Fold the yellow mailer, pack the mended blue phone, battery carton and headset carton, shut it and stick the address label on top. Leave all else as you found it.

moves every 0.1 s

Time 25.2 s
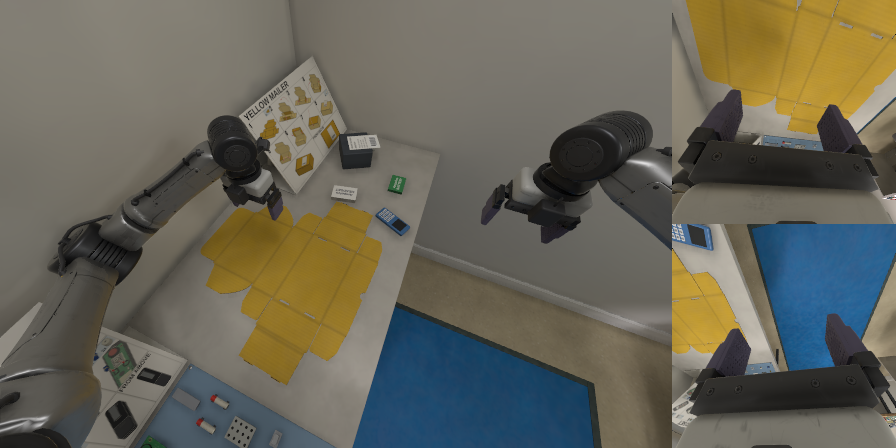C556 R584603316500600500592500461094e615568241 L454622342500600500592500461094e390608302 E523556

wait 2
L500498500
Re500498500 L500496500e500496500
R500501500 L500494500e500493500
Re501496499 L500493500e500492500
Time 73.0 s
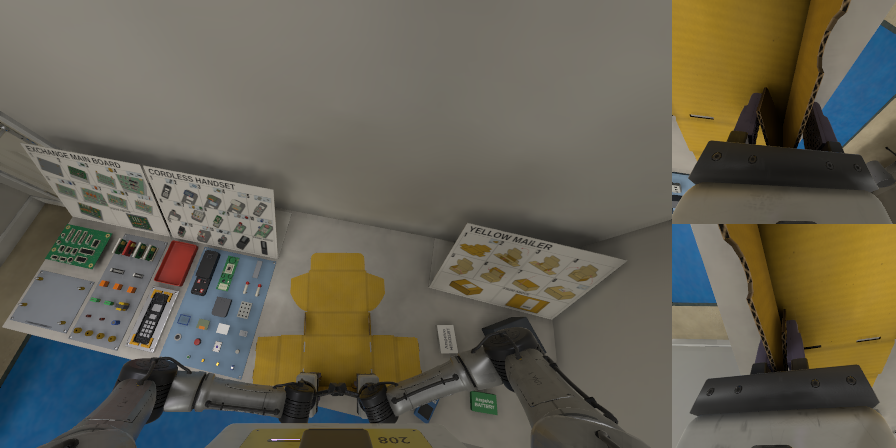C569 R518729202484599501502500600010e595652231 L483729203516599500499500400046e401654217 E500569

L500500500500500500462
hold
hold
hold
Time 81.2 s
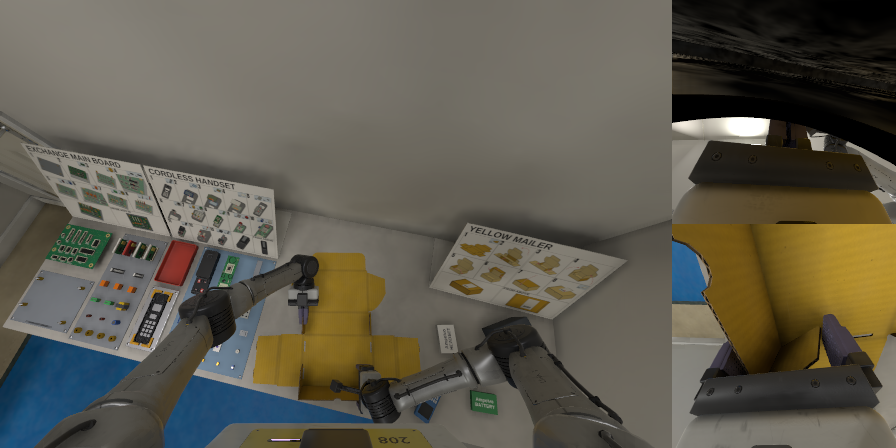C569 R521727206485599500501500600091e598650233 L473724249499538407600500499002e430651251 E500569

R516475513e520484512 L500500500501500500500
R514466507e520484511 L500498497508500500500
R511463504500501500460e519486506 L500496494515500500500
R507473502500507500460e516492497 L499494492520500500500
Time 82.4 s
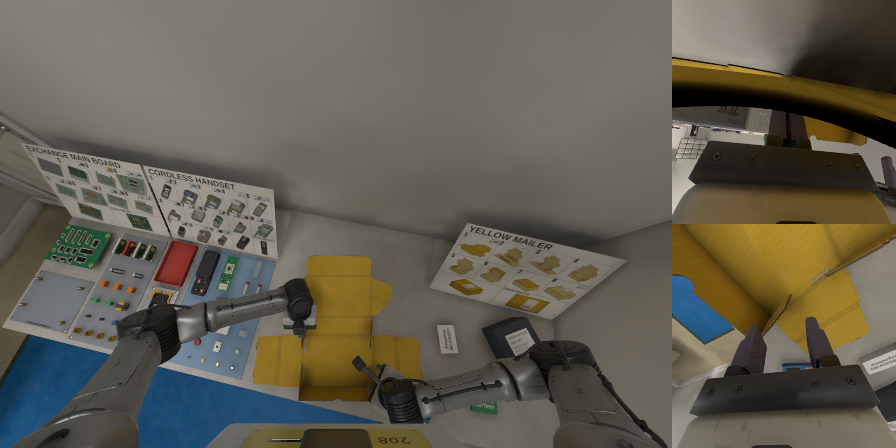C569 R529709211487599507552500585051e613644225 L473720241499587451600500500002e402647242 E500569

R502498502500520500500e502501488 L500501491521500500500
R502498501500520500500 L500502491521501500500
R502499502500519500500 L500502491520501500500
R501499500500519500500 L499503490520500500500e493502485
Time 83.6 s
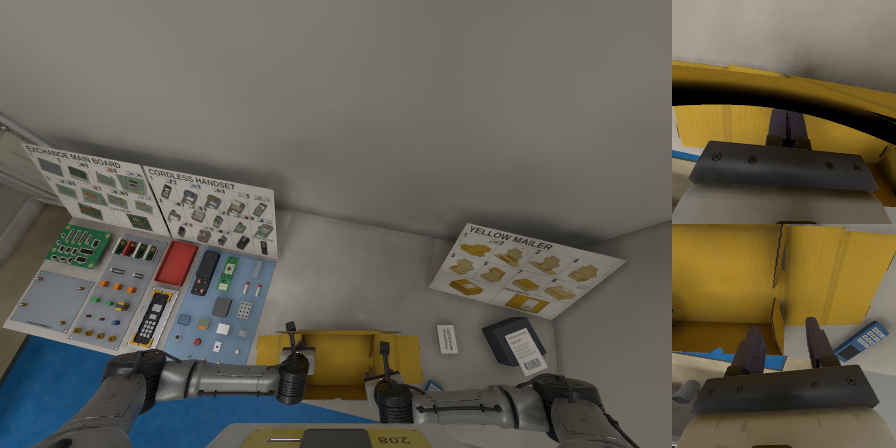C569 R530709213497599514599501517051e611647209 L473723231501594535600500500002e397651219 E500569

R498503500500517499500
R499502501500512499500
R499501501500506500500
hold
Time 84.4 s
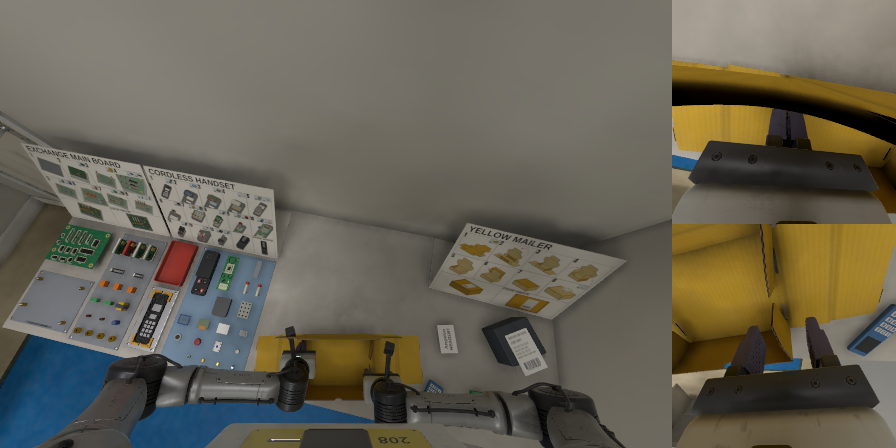C569 R529715213500599514600500500051e609649205 L473723230500592538600500500002e397652218 E500569

R502543501e491506503
R501539502e490506503
R500528507
R500516513
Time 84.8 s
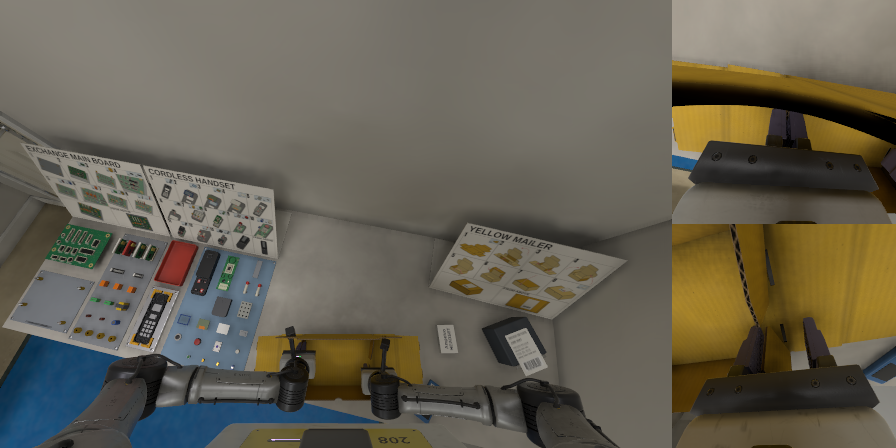C569 R530729215500599514600500500046e605651207 L473723230501592538600500499002e397652218 E500569

R500508516
R501506515
R500505512
R500503510
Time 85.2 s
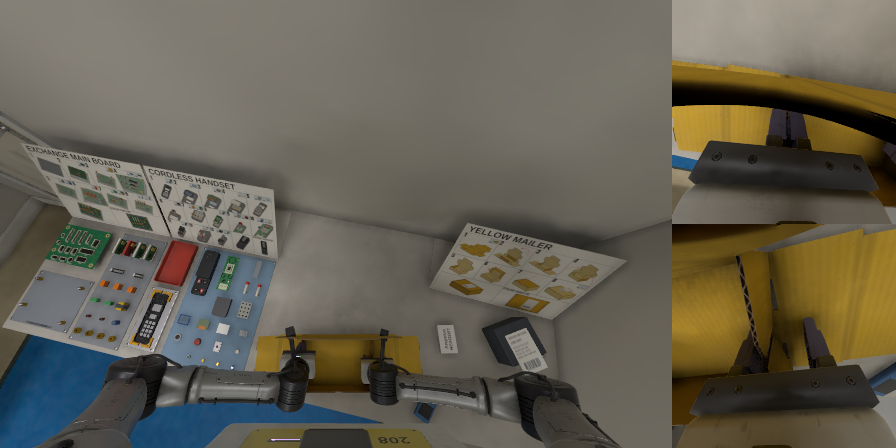C569 R530731220500599514600500500046e604652209 L473723230500592538600500500002e397652218 E500569

R500501507
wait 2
R500500500500500500460
R500500500500500500460
R500500500500500500460
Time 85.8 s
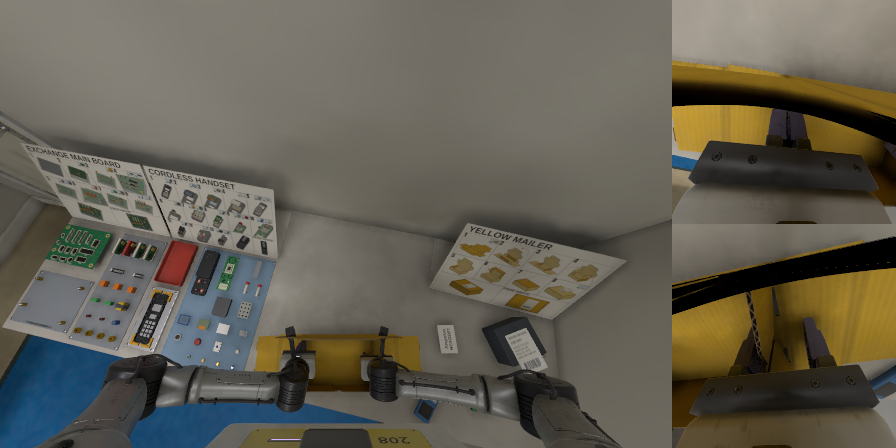C569 R530731222500599514600500500046e604652210 L473723230500592538600500500002e397652218 E500569

hold
hold
R500500500500500500462
hold
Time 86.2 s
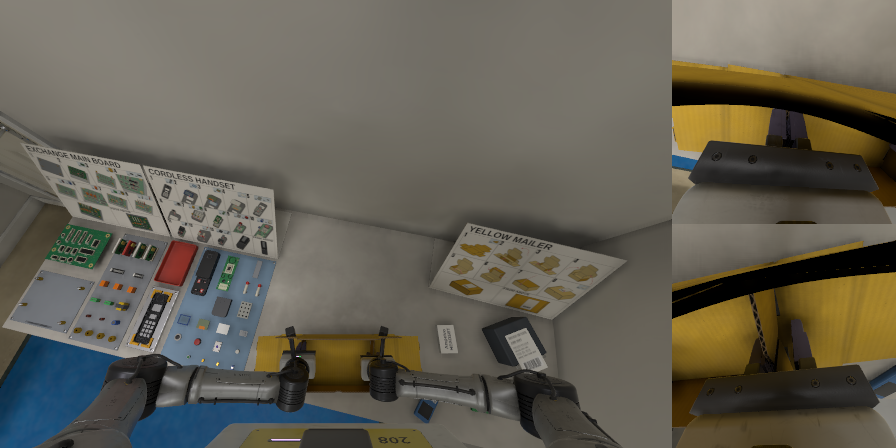C569 R530731222500599514600500500016e604652210 L473723230500592538600500500002e397652218 E500569

hold
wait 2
L499502500500500500518
hold
hold
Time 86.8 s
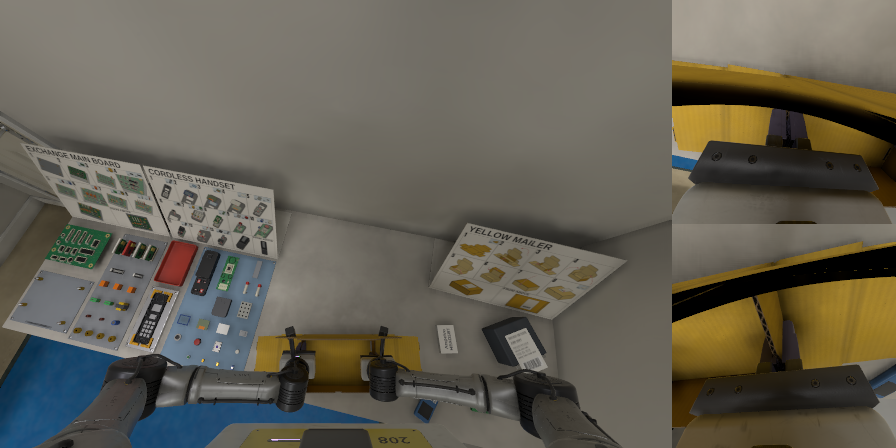C569 R530731222500599513600500500003e604652210 L473723230501592538600500499002e397652218 E500569

hold
hold
L500501500
hold
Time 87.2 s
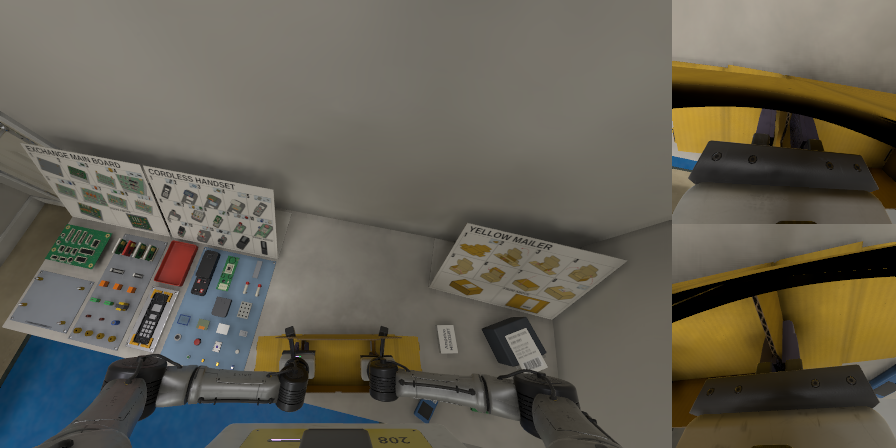C569 R530731222500599513600500500003e604652210 L473724230501592538600500499020e397652218 E500569

hold
L500496499
L500479496497501495500e486491505
L499462492493503489480e473482507
L491465490491503485500e463475504
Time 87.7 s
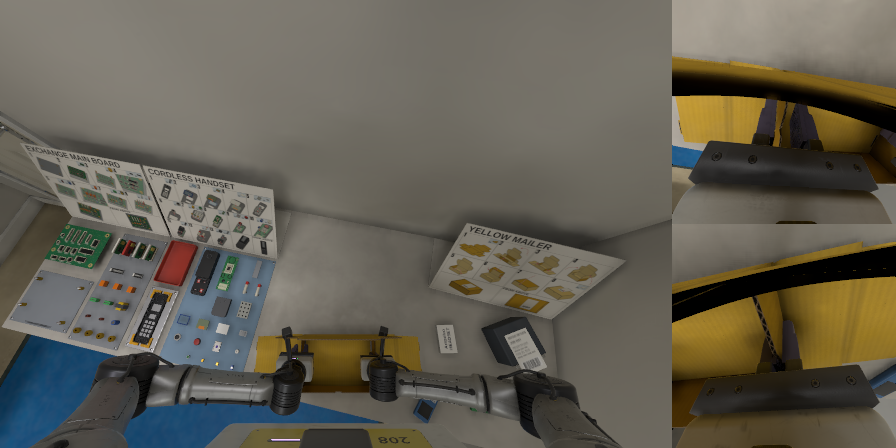C569 R530731221500599513600500500003e604652210 L473716228508594534600492498020e392649220 E500569

L482480487491503483500e458470499
L467492485491503483500e452461496
L454496485491503484500e448452493
R500501500501500502500 L447499488491503484500e450447493
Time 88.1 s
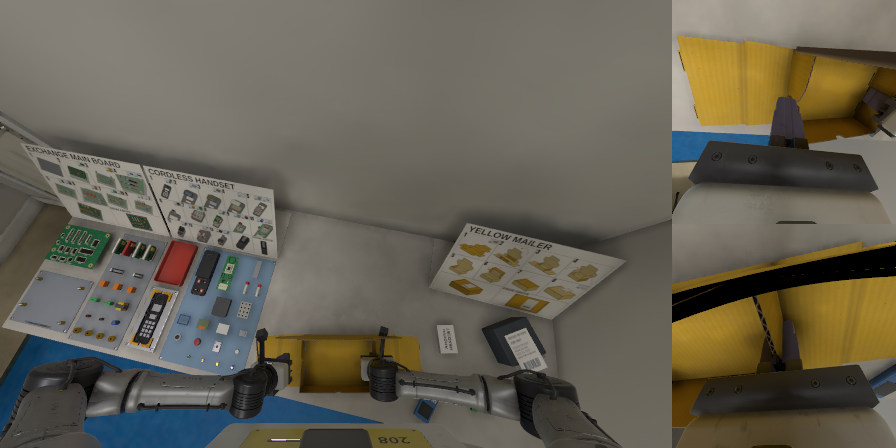C569 R530731222500599513600500500003e604652210 L461710223531593521595469496000e373633218 E500569

R500501500501500505500 L446499492492503484500e457446494
R501501501501500507500 L446502497492503485500
R501501501501500508500 L447505499492503485500
R501501501501500508500 L452510501491503484500
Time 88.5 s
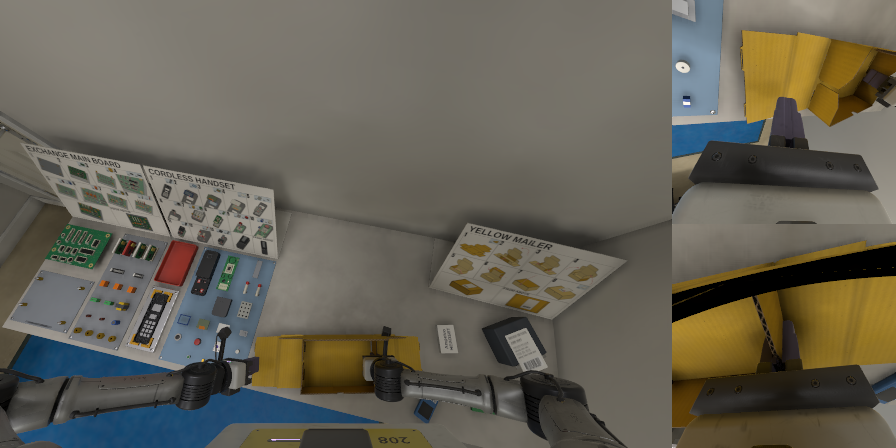C569 R530731221492599513600508500003e607650210 L439711221551586509586449497000e359613216 E500569

R501501500501500507500 L459515501491503484500
L475527502494502489500
R501501500501500502500 L491536500
L501530499499501498500
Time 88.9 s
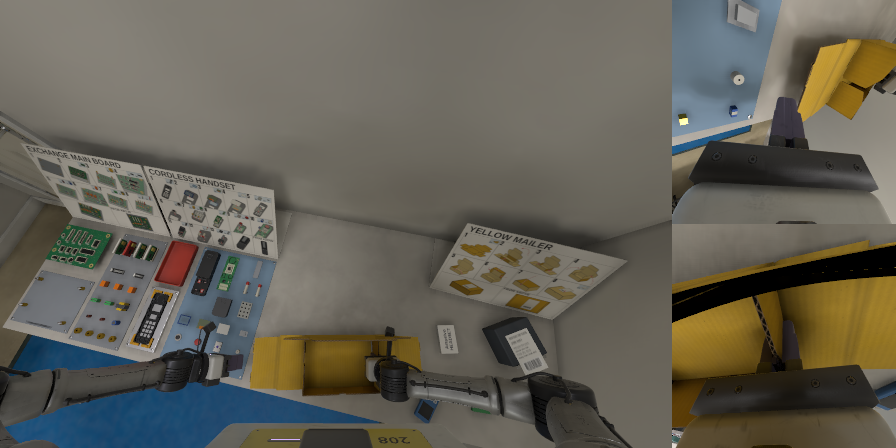C569 R530730221486598514599514500003e610649210 L428721221564577501577436500000e359614218 E500569

L501516499
R499501501 L499505500
hold
hold
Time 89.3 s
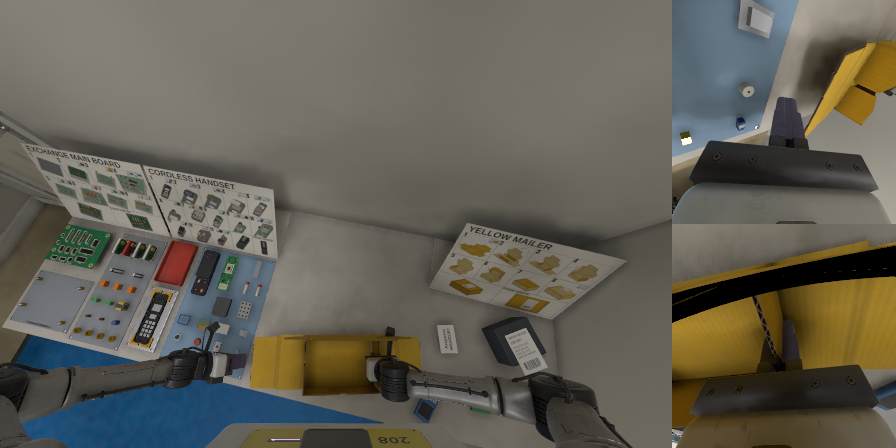C569 R530730221486598514599514500003e610648210 L428725221564577500577436500000e361617218 E500569

hold
L508502500
L517504500
L524503500
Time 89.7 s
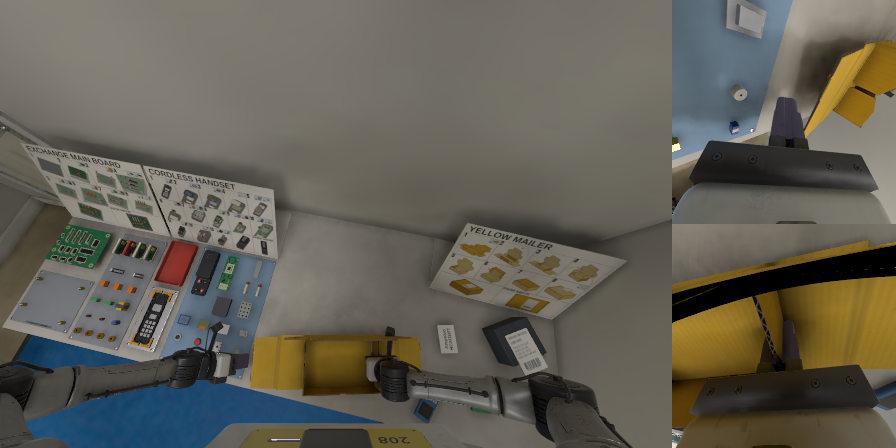C569 R530730221486598514599514500003e610648210 L431726221564577500577436500000e362619218 E500569

L523500500
R499501501501500497500 L519494500
R499501501501500494500 L515487500
R497501501501500493500e489506504 L515477500500500504500
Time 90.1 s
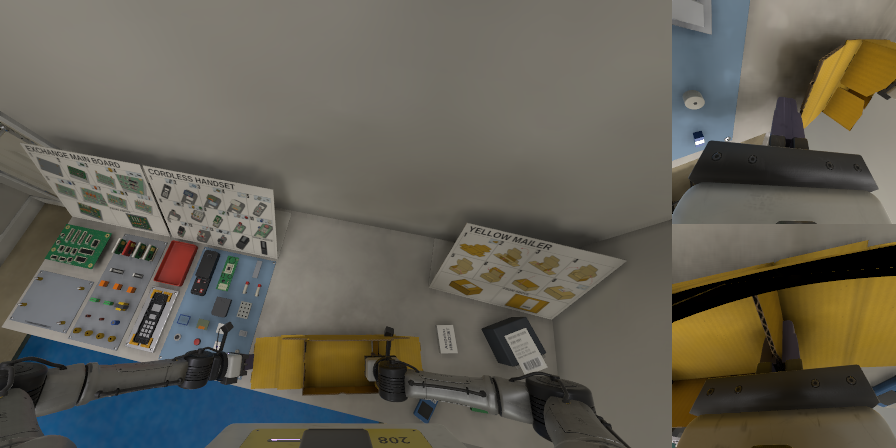C569 R531730221491599514600509500003e608649210 L439724221564577500577436500000e363621220 E500569

R496501501501500494500 L519471501500500510520
R497501501501500495500 L521469501500500515500
R497502500501500496500 L522470500500500518535e505499522
L526472499500500519500e512509523
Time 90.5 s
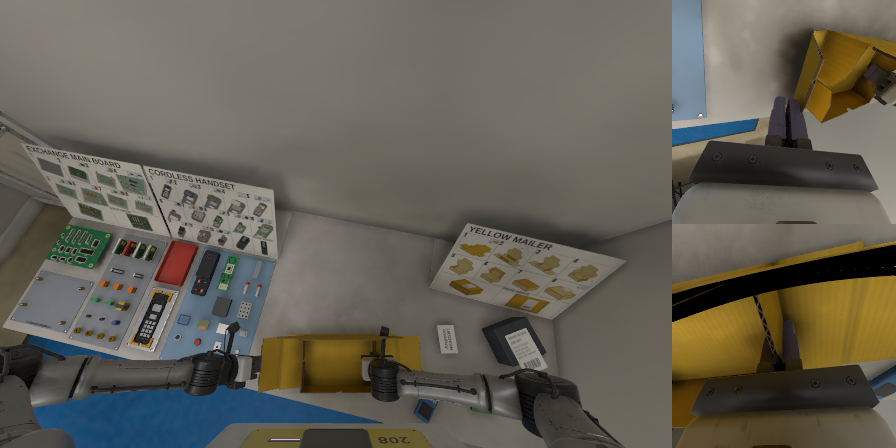C569 R530731222500599514600500500003e605651211 L447712221548587500587452500008e363618226 E500569

R499501500 L532475500500500519540
L539482500500500519534
L545490500500500518531
L542502500500500517500e553544523
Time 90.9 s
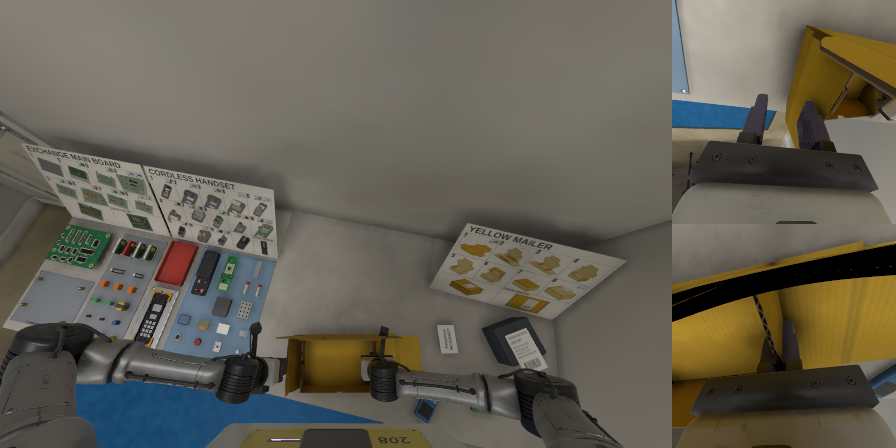C569 R530731222500599514600500500003e604652211 L461705221524597500597476500044e376630235 E500569

L535510500500500515500e553538519
L528519500502500513500e548532511
L523526500504500511500e542529503
L514532500505500509500e532522497
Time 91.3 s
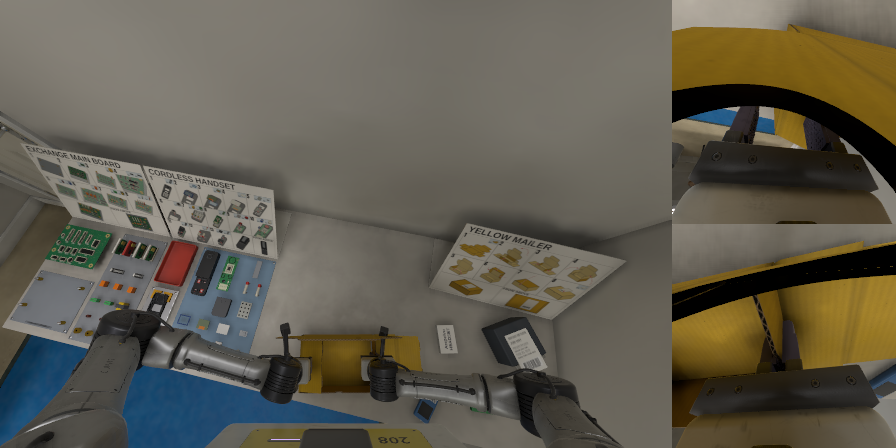C569 R530731222500599514600500500003e604652211 L474711221506600503600494500056e395644240 E500569

L504535500504500506500e521515494
L497539500503500503500e512509493
L494540500e507507493
L494527500
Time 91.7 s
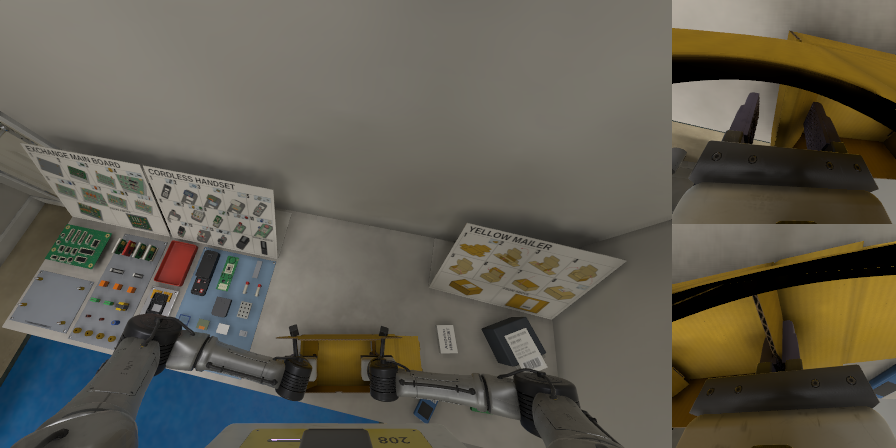C569 R530731222500599514600500500003e604652211 L474726221500600507600500500057e402649238 E500569

L496511500
hold
L499500500500500500460
L499500500500500500460
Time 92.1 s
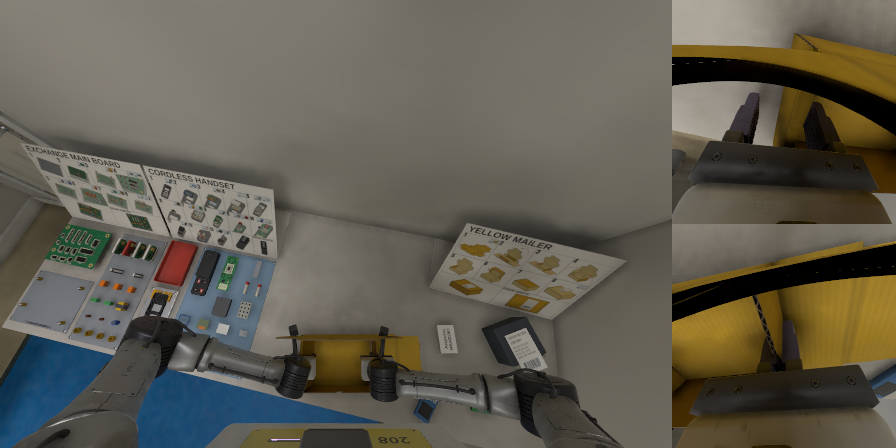C569 R530731222500599514600500500003e604652211 L474729221500600507600500500057e402649237 E500569

L499500500500500500460
L499500500500500501460
L499500500500500501460
L498501499500500501464
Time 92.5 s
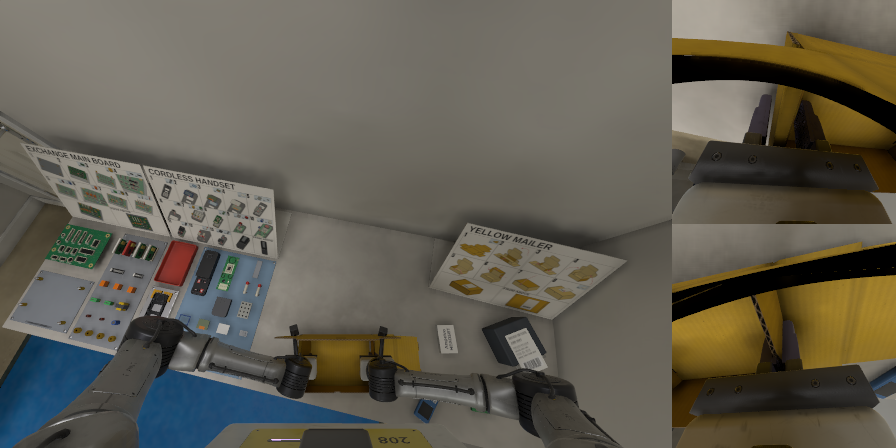C569 R529731222499599514600501500003e604652211 L474729221501600507600499500027e402649237 E500569

hold
hold
hold
L500502500
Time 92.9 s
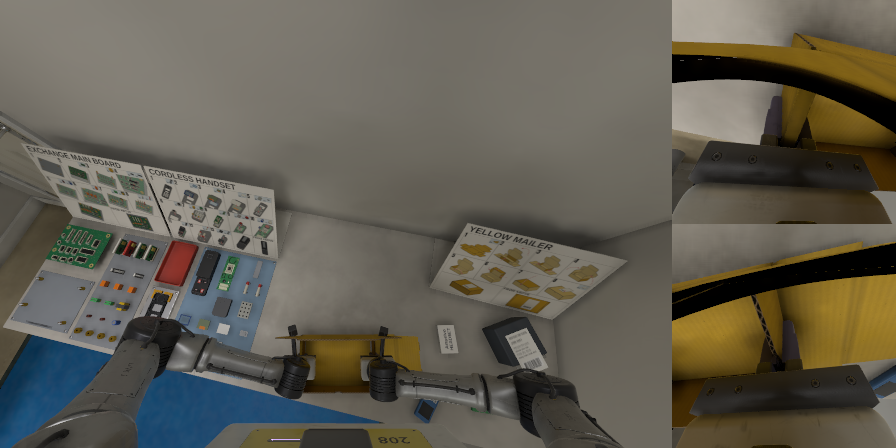C569 R529731222500599514600500500003e604652211 L473729221500600507600500500009e401649237 E500569

hold
hold
L502505500500500500497
L502509500
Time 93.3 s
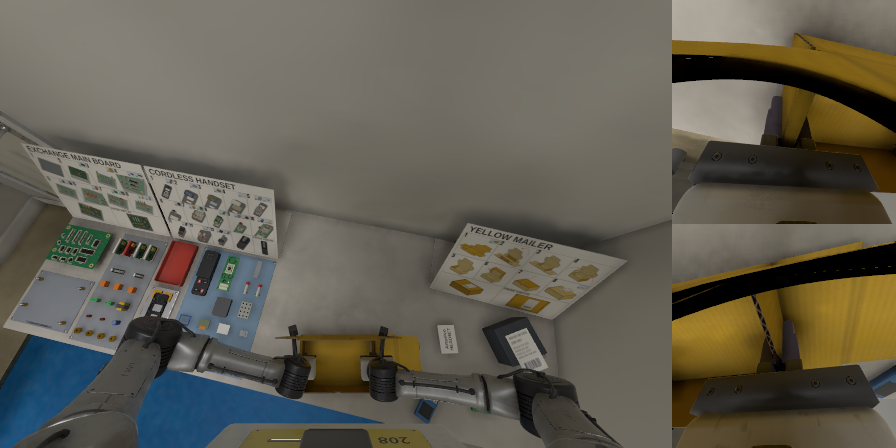C569 R529731222500599514600500500003e604652211 L473729221500600507600500500009e402649237 E500569

L502512500
L502515500
L502516500500500500506
hold
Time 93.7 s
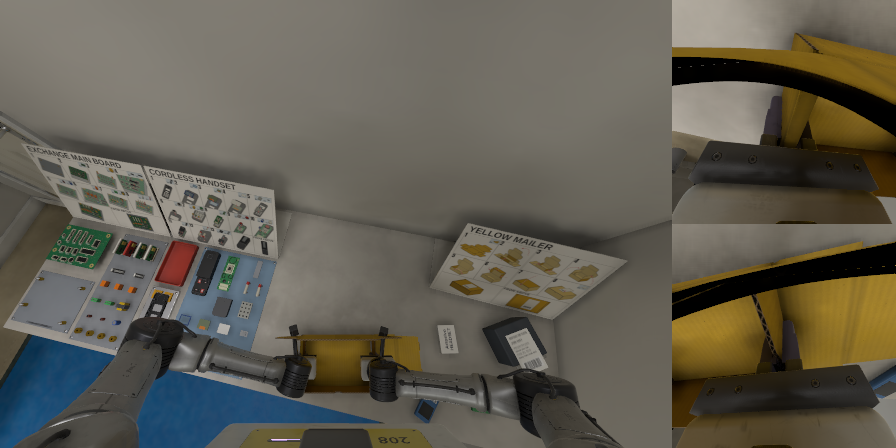C569 R529731222500599514600500500003e604652211 L473730221499600506600501500010e402649237 E500569

L502511500501500499506
hold
hold
L501505501501500500490
R502501500500500500517 L501500502
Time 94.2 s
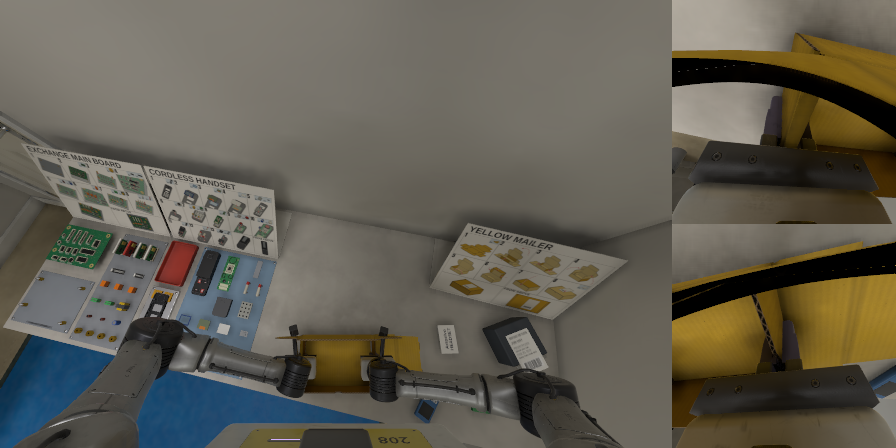C569 R529731222500599514600500500003e604652211 L473730221500600506600500500009e402649237 E500569

L501499502
hold
hold
R500501500
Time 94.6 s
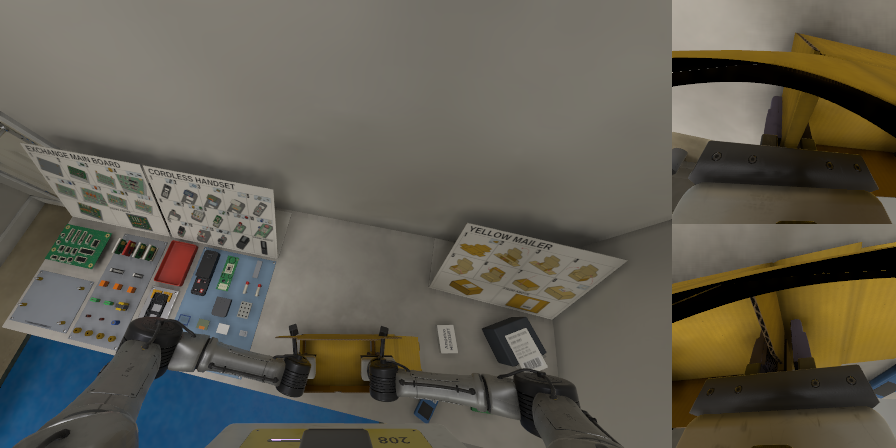C569 R530730222500599514600500500020e604652211 L473730221500600507600500500009e402649237 E500569

hold
R500498500
R499481500500500504500
R499462500499499509500
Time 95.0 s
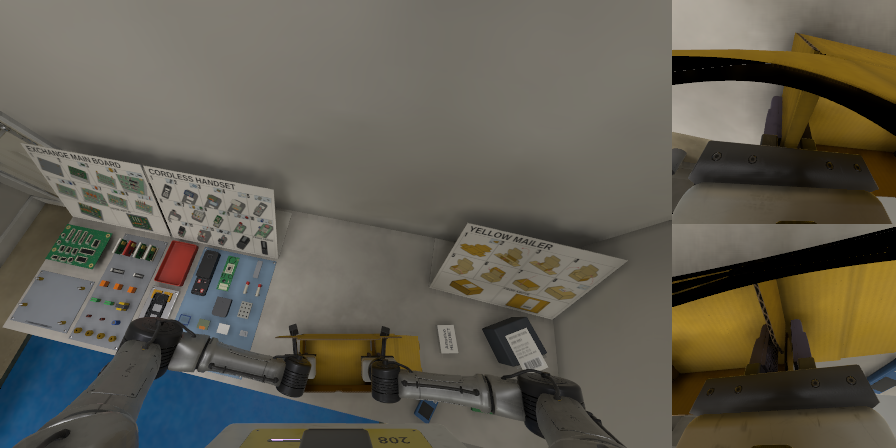C569 R529726221496599513600504500020e606651211 L473730221500600507600500500009e402649237 E500569

R501453500498499513500e530480503
R503457500497499515480e533476505
R514473499497499516500e538470503
R528488498497499517500
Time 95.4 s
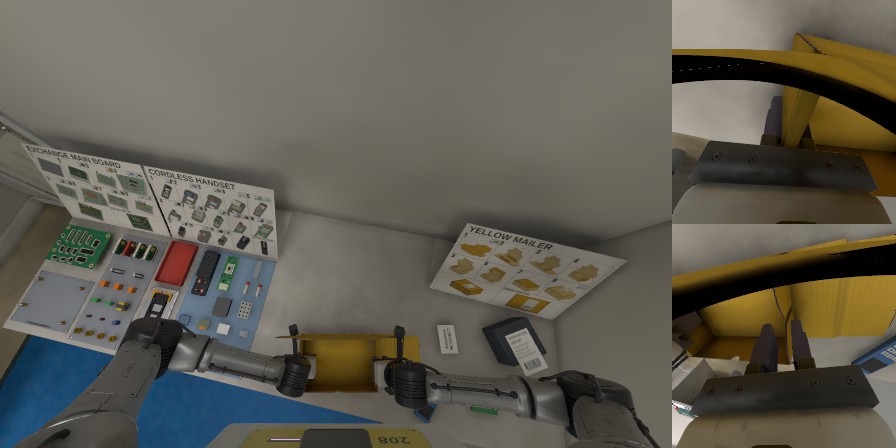C569 R533711221476597509597524501020e619641212 L473730221500600507600500500009e402649237 E500569

R542496498497499515500 L500500499500500497500
R547497498497499514500 L500500500500500495500
R549499499498499513500 L498500500500500494500
R549500499498499513500 L499500500500500493500e491494501
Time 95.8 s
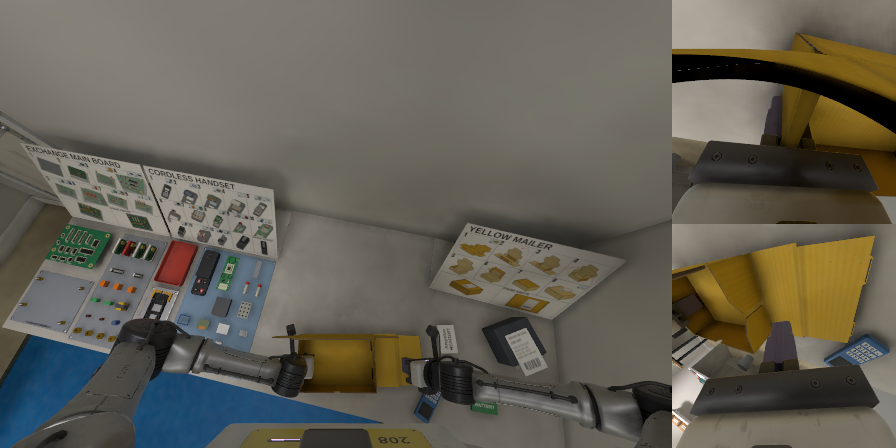C569 R552710220457590505590543501000e636623210 L473730221506600507600494500009e399648236 E500569

R550503500497499513500 L500500500500500492500
R548505502497499513500 L499500501500500492500
R542510503498499514500
R536514503498499514500
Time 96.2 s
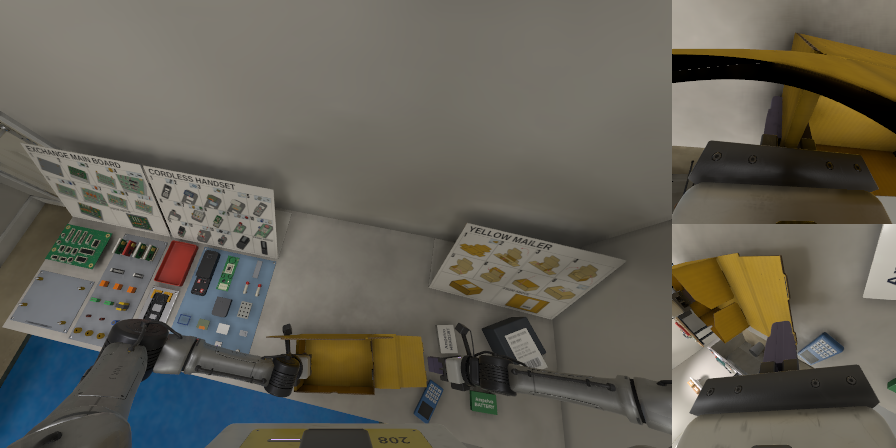C569 R571713220441580501580559501000e643609215 L473730221514599507599486500009e396646236 E500569

R524524503499500510500e493507525
R511534502499500504500e487523512
R499531496
R497519499
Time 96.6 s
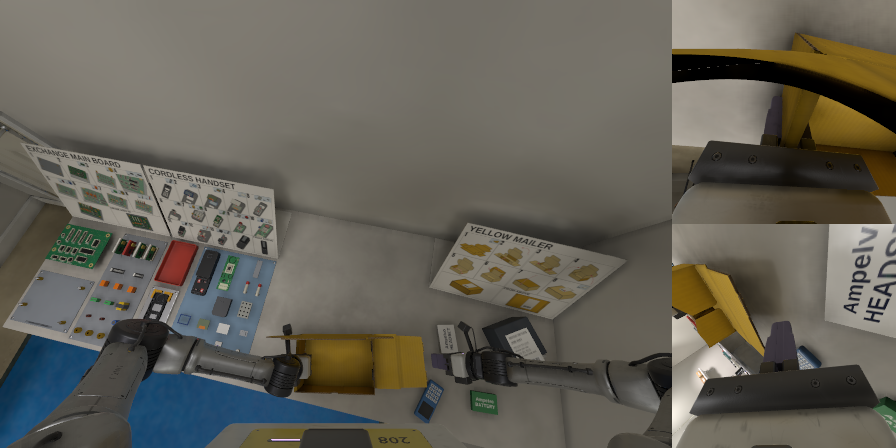C569 R575724221436576500576564500000e640614222 L472730221514599507599486500009e396646236 E500569

R500507501500500500500
hold
hold
hold
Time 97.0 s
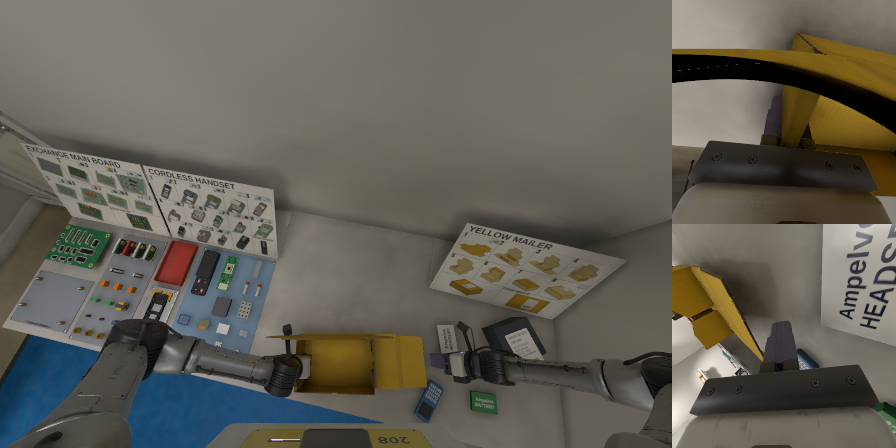C569 R575725221436576500576564500000e639616223 L473730221514599507599486500009e396646236 E500569

R492502500
R483504499
R476503499
R476500500
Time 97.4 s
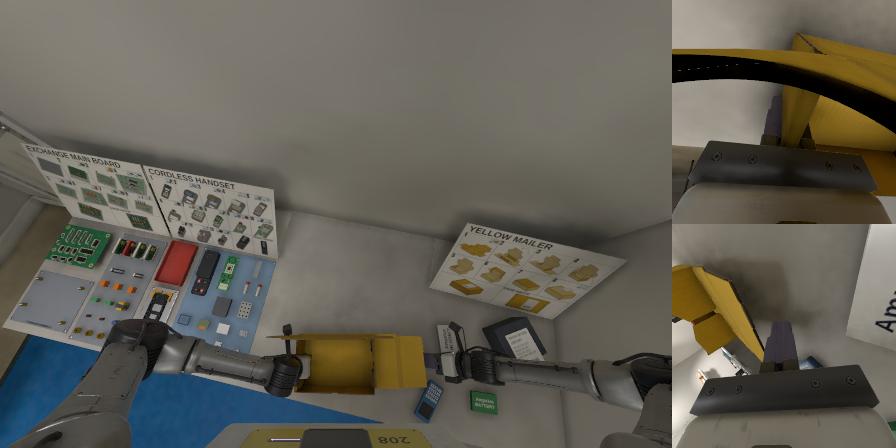C569 R568726221436576500576564500000e637619222 L473730221514599507599486500009e396646236 E500569

R481494500 L501500500500500503500
R485487500500500499500 L502500500500500506500
R485477500500500495500 L504500500501500507500
R481471500500500491520 L505500500501500507500
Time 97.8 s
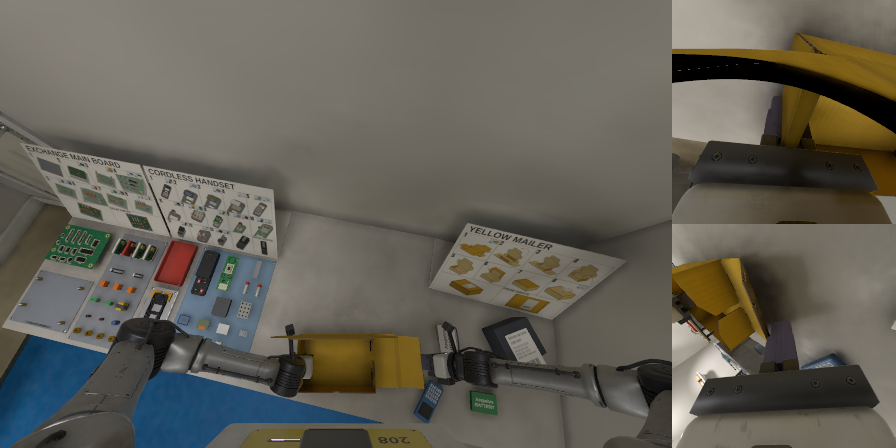C569 R562720221439579500579561500000e638618219 L473730221504600507600495500009e399648236 E500569

R479469499500500486500 L503500500501500505500
R478470500500500482535 L502500500500500504500
R474472501500500480500e493512495
R468475501500500481540e484524504
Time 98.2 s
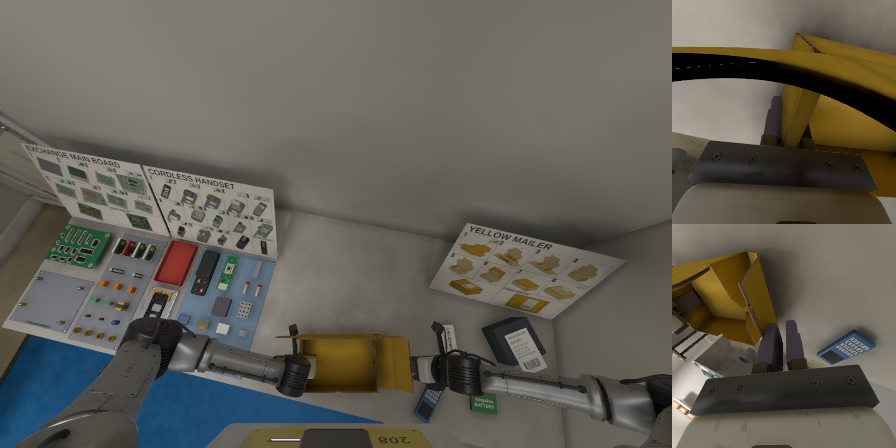C569 R552708221461592499592539500014e638619214 L473730221500600506600500500009e402649237 E500569

R460482501501500482540e472538508
R455491500501500482538
R458502500500500483500
R464510500500500485500
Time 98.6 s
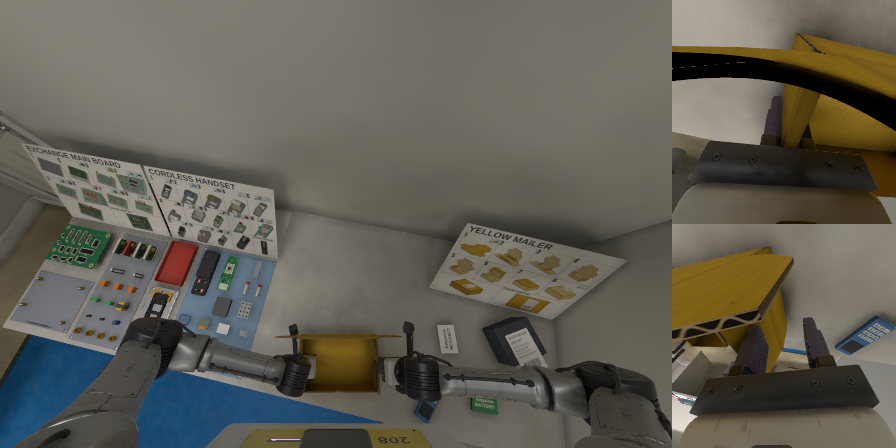C569 R536706221484599500599516500050e624636217 L473730221500600506600500500009e402649237 E500569

R472519500502501487500
R477526500504501489500
R486532500505500491500e470521500
R495535500505500494500e479513500
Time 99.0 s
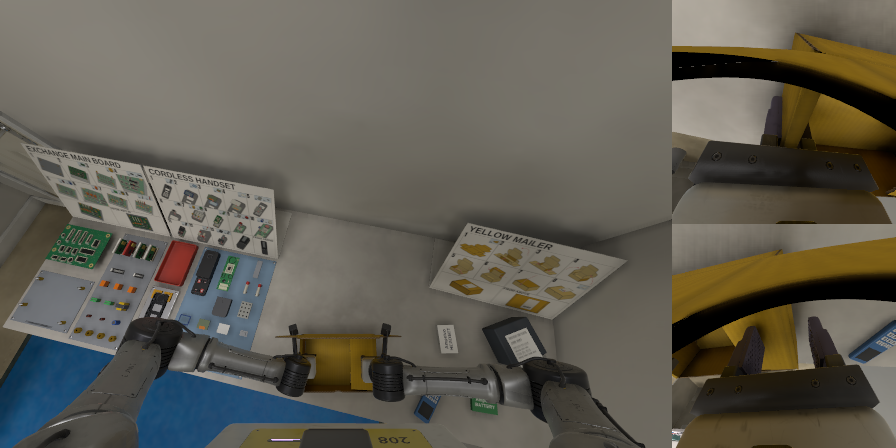C569 R528716221498600505600502500056e609648217 L473730221500600506600500500009e402649237 E500569

R503538500503500497500
R506539500
R506528500
L500499500501500500500
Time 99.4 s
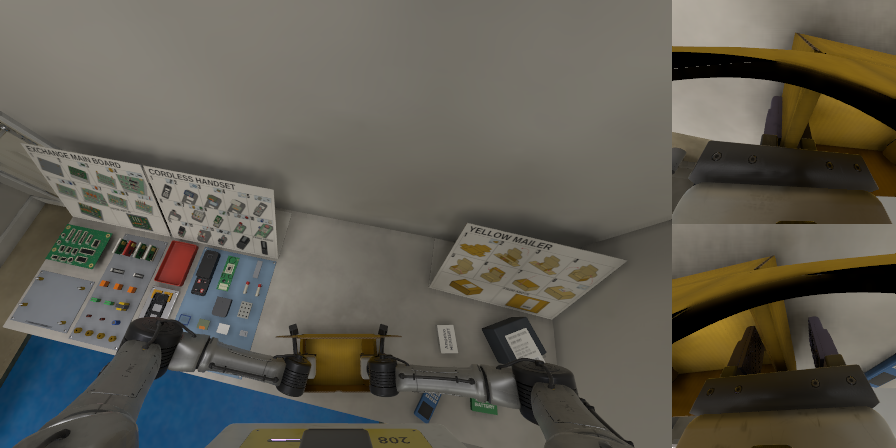C569 R529729221500600507600500500056e605651216 L473730221500600506600500500009e402649237 E500569

hold
R500500500500500500460
R500500500500500500460
R500500500500500500460
hold
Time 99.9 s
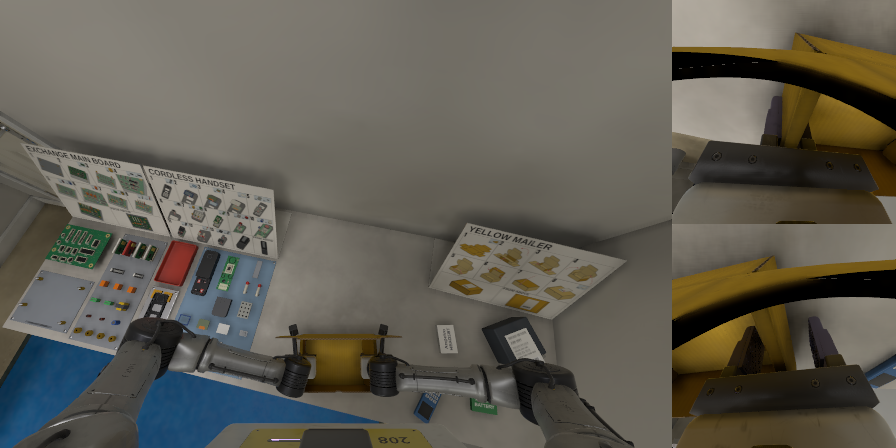C569 R529729221500600507600500500054e605651216 L473730221500600507600500500009e402649237 E500569

R501500500500500500460
R501500500500500500460
R502501500500500499463
hold
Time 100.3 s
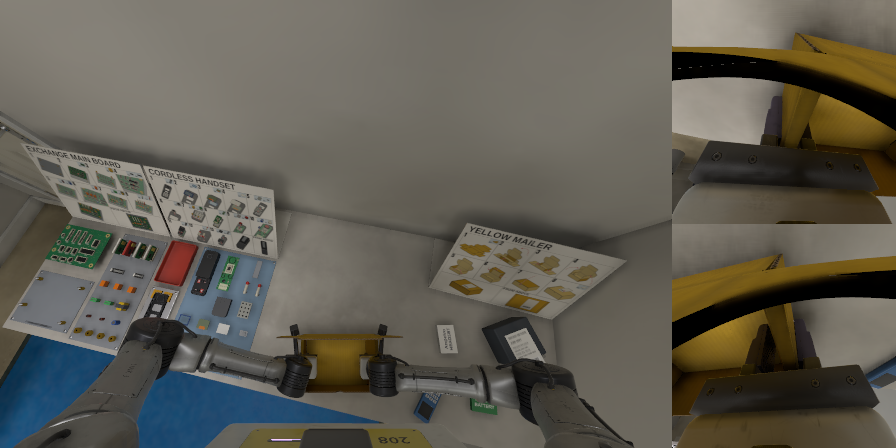C569 R529729221498600507600502500025e605651216 L474730221500600507600500500009e402649237 E500569

R504501500 L497500500
hold
hold
hold
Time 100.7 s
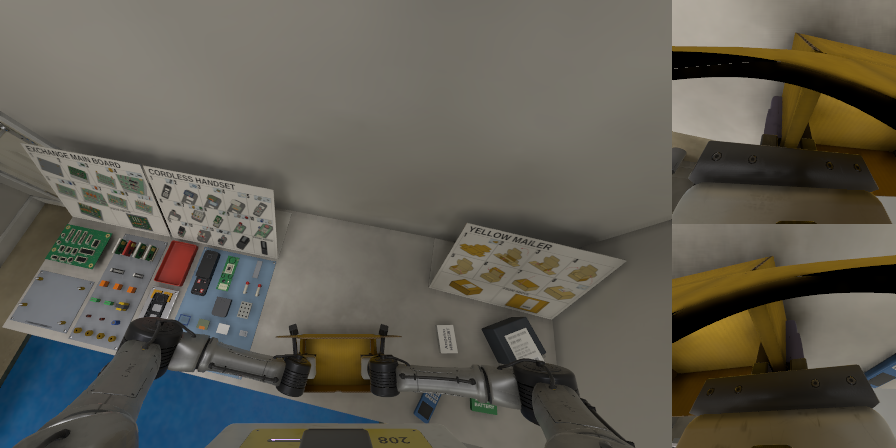C569 R530729221500600507600500500009e605651216 L473730221500600506600500500009e402649237 E500569

R499505500500500500497
R499508500
R499511500
R499514500
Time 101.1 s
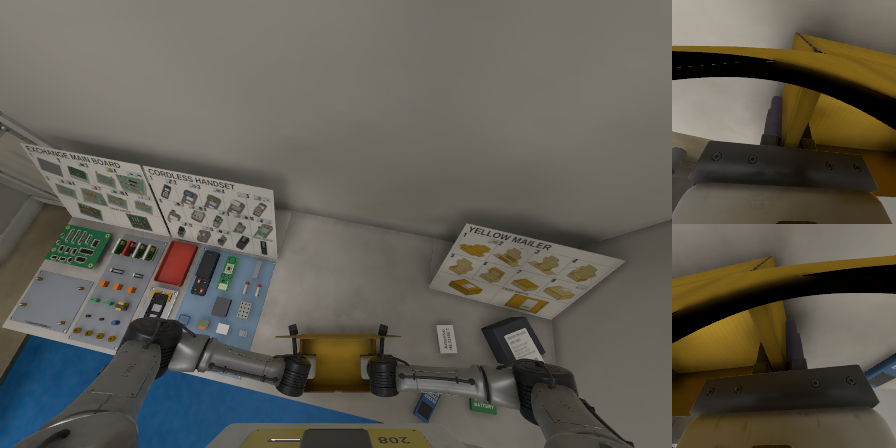C569 R530729221500600507600500500009e605651216 L473730221500600506600500500009e402649237 E500569

R499515500
R499514500500500500506
hold
hold
hold
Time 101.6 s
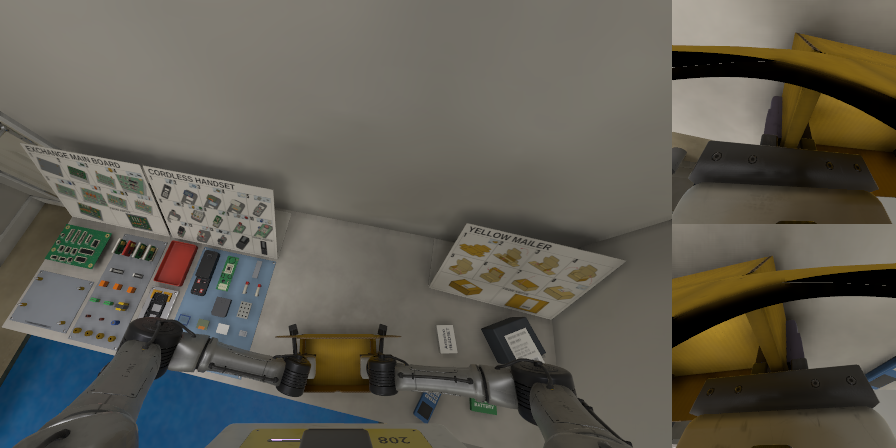C569 R530730221500600506600500500009e604651216 L473730221500600506600500500009e402649237 E500569

R499505502501500501490
R499500502501500500521 L500499500501500500521
R499499503501500500500
hold
